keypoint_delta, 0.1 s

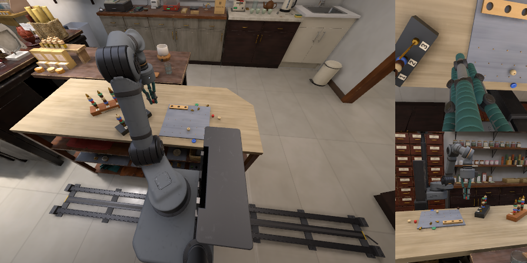R -256 511 594, 1 100 1, 72 -1 70, 16. Camera 661, 0 81 59, 100 0 0

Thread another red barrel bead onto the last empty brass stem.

R452484504504500506492500494
